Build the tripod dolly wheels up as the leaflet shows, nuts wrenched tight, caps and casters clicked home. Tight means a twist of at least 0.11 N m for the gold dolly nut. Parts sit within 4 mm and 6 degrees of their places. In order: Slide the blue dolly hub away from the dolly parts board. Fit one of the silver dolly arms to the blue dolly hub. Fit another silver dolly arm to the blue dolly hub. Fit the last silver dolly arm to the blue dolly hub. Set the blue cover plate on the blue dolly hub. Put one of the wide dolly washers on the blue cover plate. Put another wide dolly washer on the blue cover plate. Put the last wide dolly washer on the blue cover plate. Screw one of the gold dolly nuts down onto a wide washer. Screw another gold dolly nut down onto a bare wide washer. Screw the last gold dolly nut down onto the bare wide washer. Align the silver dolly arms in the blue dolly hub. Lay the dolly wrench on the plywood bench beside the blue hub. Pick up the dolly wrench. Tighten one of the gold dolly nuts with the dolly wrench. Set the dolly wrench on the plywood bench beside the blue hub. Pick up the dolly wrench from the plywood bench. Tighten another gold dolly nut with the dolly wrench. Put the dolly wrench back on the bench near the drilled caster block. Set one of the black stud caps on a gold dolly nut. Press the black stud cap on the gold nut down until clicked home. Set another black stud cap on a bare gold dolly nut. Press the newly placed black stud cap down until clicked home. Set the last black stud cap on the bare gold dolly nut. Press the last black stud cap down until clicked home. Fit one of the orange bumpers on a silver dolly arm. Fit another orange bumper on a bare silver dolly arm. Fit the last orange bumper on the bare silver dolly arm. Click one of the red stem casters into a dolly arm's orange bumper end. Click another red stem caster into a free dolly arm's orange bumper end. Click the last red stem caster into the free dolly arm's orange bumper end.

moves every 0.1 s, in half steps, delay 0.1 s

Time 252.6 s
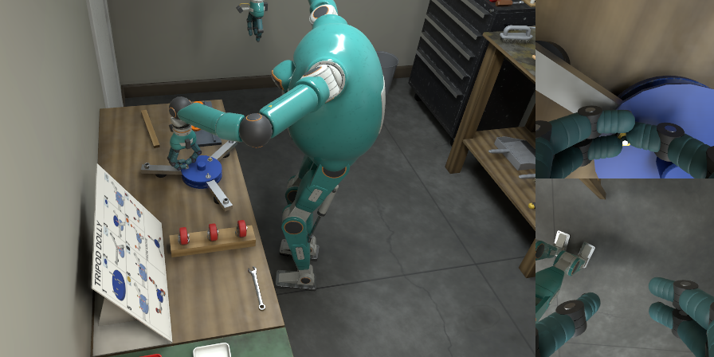C541 R501743756500600500466500594039t500471645i512528646m488528646e555694806 L444785590500600500589500546000t500510630i512498628m488491631e502713546

hold
hold
L498498499t500496498m500504498
L496498498498488499500t500499500m500501500
L495498496498448499500t500502500i500498500m500498500
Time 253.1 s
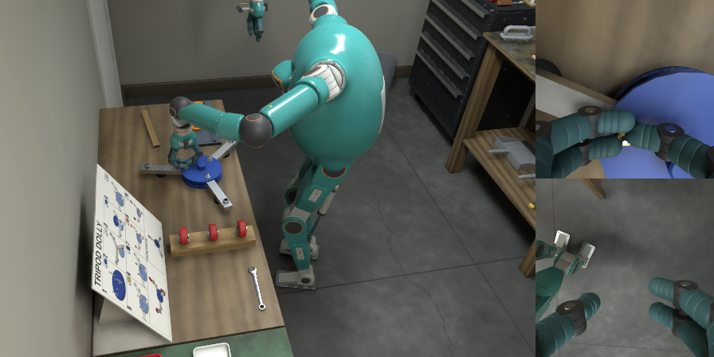C541 R501743756500600500466500594039t500471645i512528646m488528646e555694806 L444785590500600500593500536000t500510630i512498628m488491631e502713546

L494498495498408499500t500503499i500497500m500497499
L496500494501388498500t500503499i500495500m500496499
L498500495501386498500t500502499m500497500
L499500493498386499500
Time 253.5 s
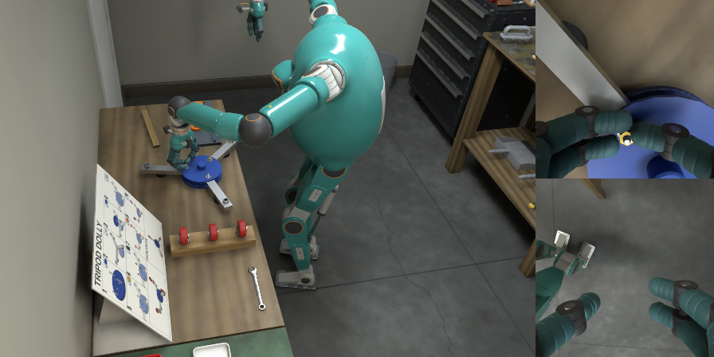C541 R501743756500600500466500594039t500471645i512528646m488528646e555694806 L443784590500600500559500581004t500513630i512496627m488488631e501713546

L500500496498386499500i500498501
L502500496500386500500t500499500i500495502
L502498495500386500500i500495502e503490497
L504498495498386499500i500495502
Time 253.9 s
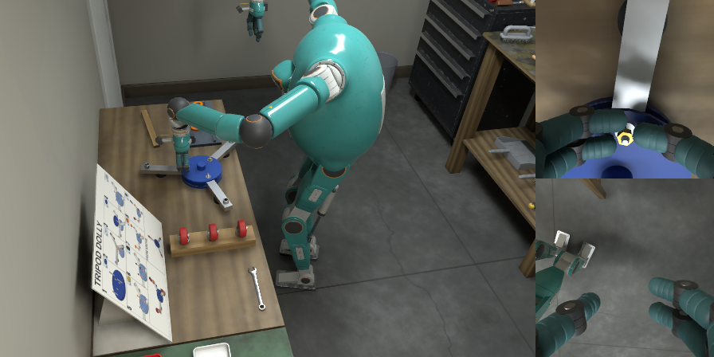C541 R501743756500600500466500594039t500471645i512528646m488528646e555694806 L443784588500600500479500598008t500515630i512493628m488487631e502714546

L503498497498394499500
L503500497500432500500i500498501
L501500498500474500500
hold
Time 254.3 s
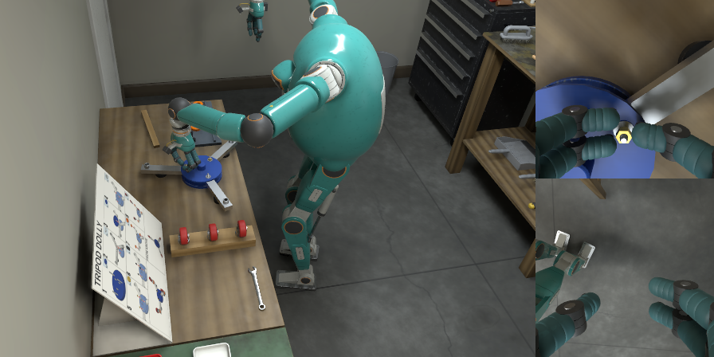C541 R501743756500600500466500594039t500471645i512528646m488528646e555694806 L443784588500600500421500561009t500514630i512488630m488487631e503712545

Lm500501500
Lt500496500i500504501m500505500
L502500501500502500500t500495500
L501500503t500495500i500505500m500505500
L501500503500504500500t500500499i500506500m500500499
